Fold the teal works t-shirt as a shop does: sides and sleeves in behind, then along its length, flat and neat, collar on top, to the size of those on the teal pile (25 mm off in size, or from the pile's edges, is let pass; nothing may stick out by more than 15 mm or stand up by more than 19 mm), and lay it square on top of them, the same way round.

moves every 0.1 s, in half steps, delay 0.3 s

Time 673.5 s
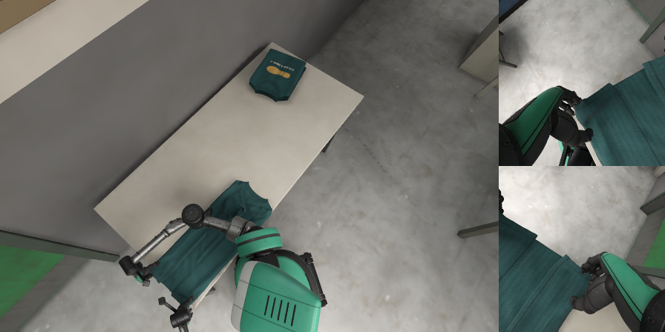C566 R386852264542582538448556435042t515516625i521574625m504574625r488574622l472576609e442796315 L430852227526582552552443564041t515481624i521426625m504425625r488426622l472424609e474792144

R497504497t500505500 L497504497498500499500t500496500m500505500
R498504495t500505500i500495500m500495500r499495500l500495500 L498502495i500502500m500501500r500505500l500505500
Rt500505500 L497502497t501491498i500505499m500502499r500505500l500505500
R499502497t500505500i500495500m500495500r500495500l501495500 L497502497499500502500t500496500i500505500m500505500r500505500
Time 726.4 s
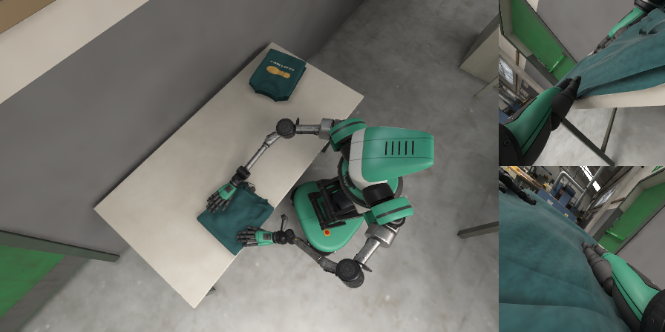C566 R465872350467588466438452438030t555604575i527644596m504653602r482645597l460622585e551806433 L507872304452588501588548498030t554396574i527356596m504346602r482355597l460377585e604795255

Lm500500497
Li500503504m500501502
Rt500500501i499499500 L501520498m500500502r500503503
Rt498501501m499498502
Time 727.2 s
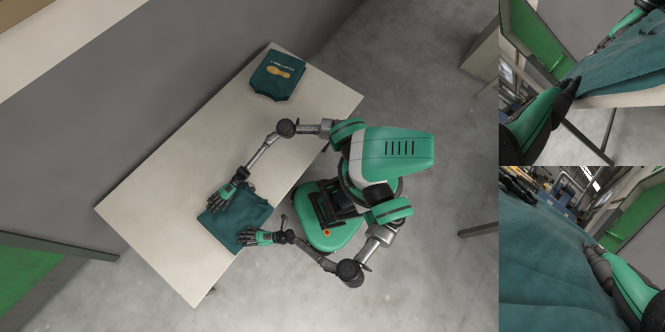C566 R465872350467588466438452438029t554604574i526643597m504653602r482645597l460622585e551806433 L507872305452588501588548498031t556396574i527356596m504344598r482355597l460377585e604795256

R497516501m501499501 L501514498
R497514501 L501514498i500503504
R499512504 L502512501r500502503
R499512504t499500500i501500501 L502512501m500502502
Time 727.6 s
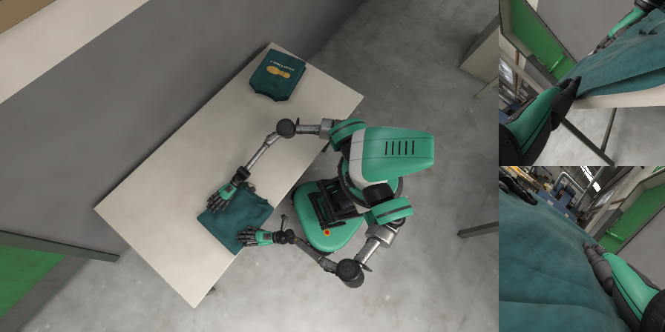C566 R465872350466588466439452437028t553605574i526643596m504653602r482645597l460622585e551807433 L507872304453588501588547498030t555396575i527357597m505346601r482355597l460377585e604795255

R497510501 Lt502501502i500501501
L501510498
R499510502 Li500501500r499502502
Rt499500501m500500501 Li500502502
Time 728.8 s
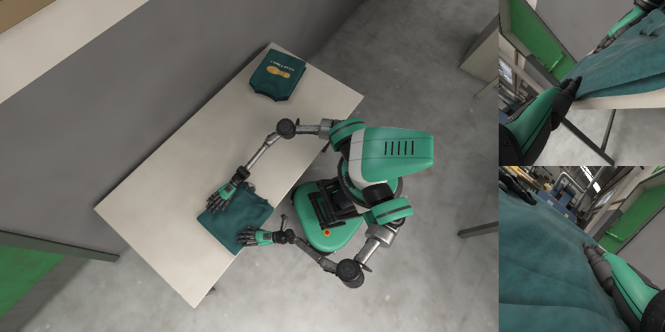C566 R464872350466588466439452437028t552605574i527643597m504653602r482645597l460622585e552811434 L507872304453588500588547498029t556397575i527357597m504347602r482356598l460377585e603794255

Ri500501500 L496512492t499500500 B530519500
Li499501502 B532520500
Lt499499500 B531519500
Rm500500501 Lt499499501 B527517499
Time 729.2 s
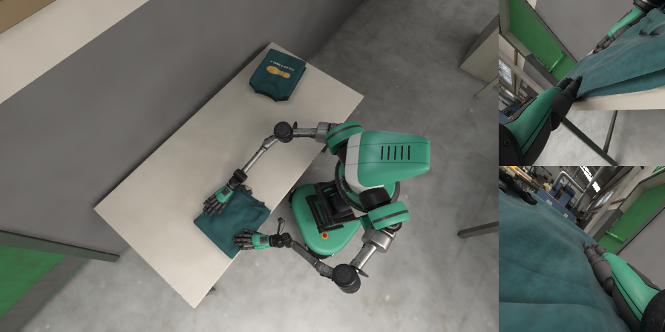C566 R458872343466588466438452438028t552605575i526643597m504653602r482645597l460622585e545810425 L500872297453588500588547498030t557397575i527358597m504346602r483355598l460377585e595794246

Li498501502 B521513500
Lt498500502 B514509500
Ri500499500
Lm500502501
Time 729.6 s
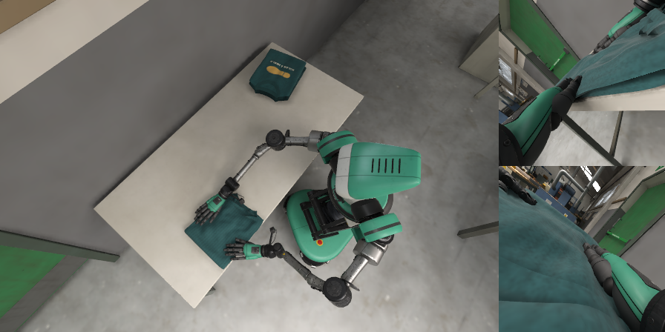C566 R448872332466588466438452438029t552605574i527644596m504654601r482645597l460622585e535810415 L490872286453588501588547498030t556396574i527357596m504346602r482355597l460377585e586795235

Lt500501501i499502502 B500500500
Lt500501501
Lt500501501i500502502m500502502 B502501500
B503502500
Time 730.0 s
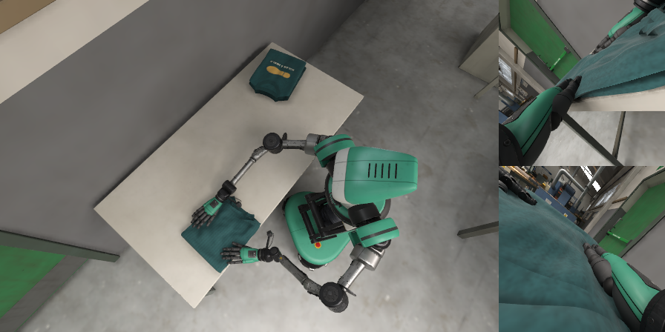C566 R446872330466588466438452438028t552605574i526643596m504654602r482645597l460622585e534810414 L488872284453588500588547498029t555396574i526356597m504346602r482355597l460377585e585795234

B503503500
Lm500501502 B503502500
Rm500499500 B504502500
Lr500501502 B505503500
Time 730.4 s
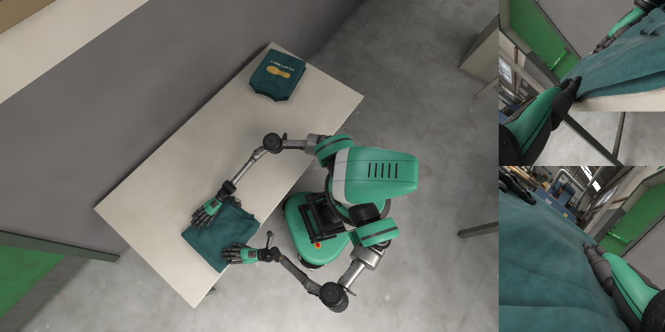C566 R445872329466588466438452438029t552605574i526643596m504654602r482645597l460622585e534810413 L488872283453588501588547498029t556396574i526357597m505347602r482355597l460377585e584795233

Rm500499500 B505504500
B506504500
Rt499500500 Lt498501502r499500500 B506503500
Lm499501501r500500499 B506504500
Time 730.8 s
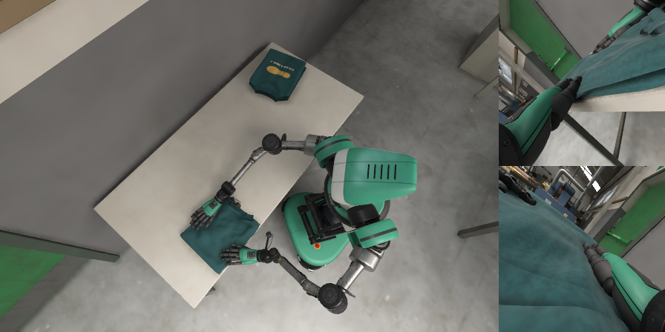C566 R444872328466588466438452438028t552605574i526643596m504653602r482645597l460622585e532810411 L486872282453588500588547497030t556396574i527357597m505347602r482355597l460377585e583795231

Lr500499499 B507504500
Lt497500501r500500498 B507505499
Rm500500501 Lt495499501r499499498 B508505500
Lr499499498 B508505500
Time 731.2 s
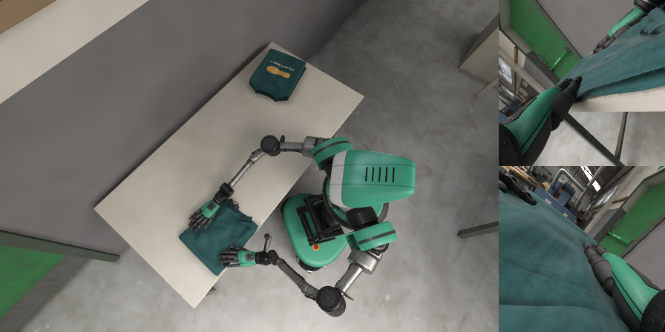C566 R442872325466588466438452438028t551605574i526643596m504653602r482645597l460622585e530810409 L485872280453588500588547497030t555397575i527357597m505347602r482355598l460377585e580795229

Lt496499501m499501501r499499497 B508505500
Lr499500497 B508505499
Lr499499496 B509505500
Lt499500501r499497494 B509505500
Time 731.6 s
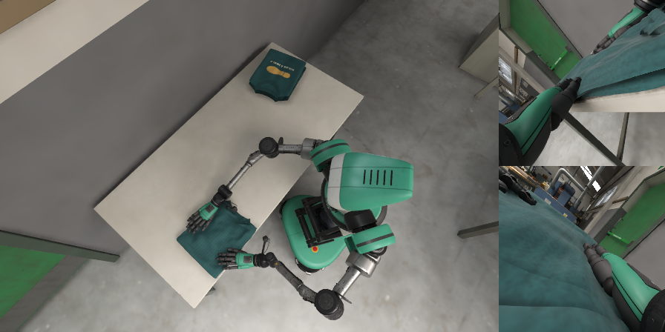C566 R439872322466588466438452438028t551605574i526643596m504653602r482645597l460622585e528810406 L482872277453588501588547497029t552396575i527357597m505347602r482355598l460377585e578795226

Lm499501501r500499497 B509506500
Lr500502502 B509506500
Lt499500501r501504506 B509506500
Li500501502 B509506500
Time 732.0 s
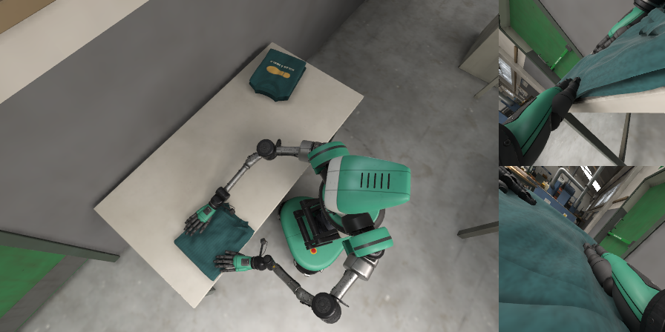C566 R436872319466588466438452438028t551605574i526643596m504653602r482645597l460622585e525810403 L479872274453588501588547497029t552395574i526357597m504347602r482353593l460377585e575795223

B510506500
Lt499500500i500502502r500500501 B510506500
B510506499
Li500502501r500500501 B509506499
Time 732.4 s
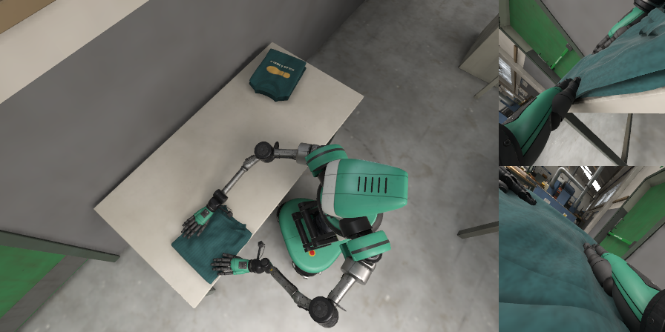C566 R434872316466588466438452438028t551605574i526643596m504653602r482645597l460622585e522810399 L476872270453588501588547497029t552395574i527356597m504347602r482355597l460377585e572795219

Lm499501502 B509506500
B509506500
Lt499500501 B510506500
Lr500501502 B509506500
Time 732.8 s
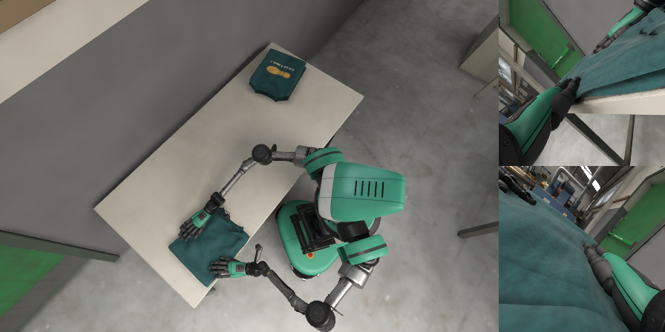C566 R430872313466588466438452438028t551605574i526643596m504653602r482645597l460622585e519810396 L473872267453588501588547497028t552395574i527357596m504346602r482354597l460377585e568795216

Lm499502502 B509506500
Lt499501502r500501501 B509505500
Rm500499500 Lm499502501r500499499 B509505500
Li499501502r499499498 B508505500
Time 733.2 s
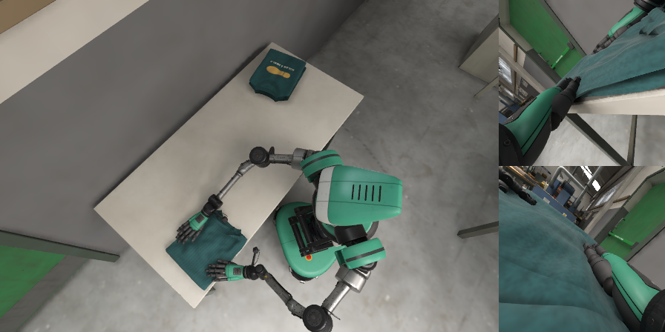C566 R427872309466588466438452438028t551605574i526643596m504653602r482645597l460622585e516810392 L469872263453588501588547497029t553395574i527357596m504346602r482354597l460377585e565795212

B507505500
Lr499500499 B507505500
Ri500500501 Lr500502501 B507505500
Li499502502 B507504500
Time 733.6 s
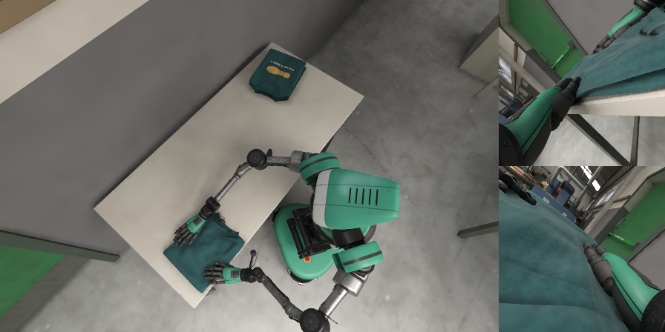C566 R424872306466588466438452438028t551605574i526643596m504653602r482645597l460622585e513810389 L467872260453588501588547497029t553396574i527356596m504347602r482354597l460377585e562795209

B507504500
Lm500501502 B506504499
Rm501500501 Lr500502502 B505504499
Lt499500501 B505503500
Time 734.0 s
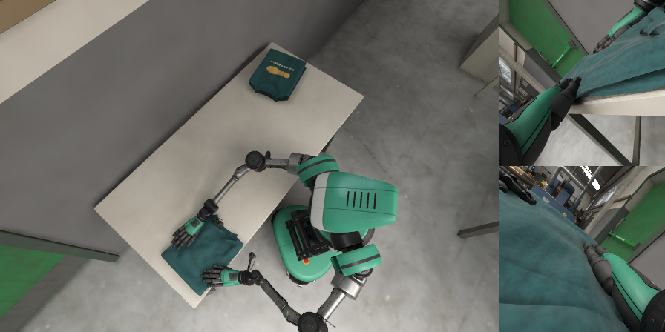C566 R422872303466588466438452438028t551605574i526644597m504653601r482645597l460622585e510810387 L464872257453588501588547497029t553396574i527357597m504347602r482355597l460377585e560795207

Lr500502503 B505503500
Rt500499501m500500501 B504502500
Lt498500500 B503502500
Rt499500501i501499500 Lr500501501 B503502500
